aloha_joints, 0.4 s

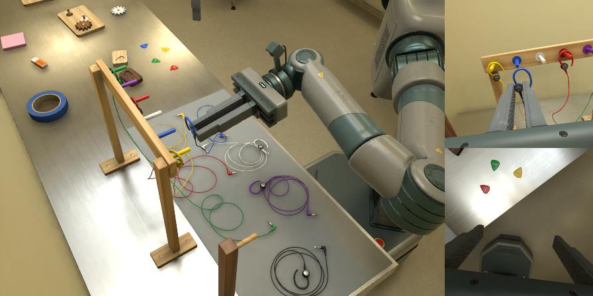R joints 113 11 -97 67 -69 97 -124, 681 -32 173, 0 0 -100, 0 -100 0, 128. L joints -21 99 36 140 25 -100 88, 528 585 271, 70 69 -16, 70 -71 -1, 15. Torso joints 606. Camera 373 1110 847, 13 -64 -75, -98 -21 1
[-0.365, 1.723, 0.630, 2.449, 0.444, -1.742, 1.534, 0.12, 1.970, 0.199, -1.685, 1.169, -1.199, 1.693, -2.171, 1.00, 0.606]

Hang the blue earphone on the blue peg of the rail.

[-0.365, 1.682, 0.616, 2.438, 0.349, -1.718, 1.532, 0.09, 1.970, 0.199, -1.685, 1.169, -1.199, 1.693, -2.170, 1.00, 0.606]
